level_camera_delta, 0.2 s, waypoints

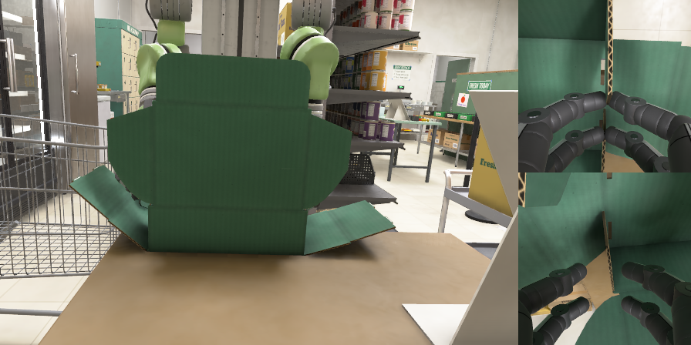R -170 163 591, 8 79 -61, 100 -7 4, 31, tips 18 -23 146, 18 23 146, -18 24 146, -18 -23 146. L 79 195 647, 0 100 0, 100 0 7, 0, tips 18 10 143, 18 -5 142, -18 -7 142, -18 7 142. Base. Camera 253, 1 21 98, 100 -5 0

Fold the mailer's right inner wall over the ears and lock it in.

R451448514519510477505t500497500i500502500m500502500r500498500 L500503501500501500500t500495498i500505498m500508496r500491496 B500500500
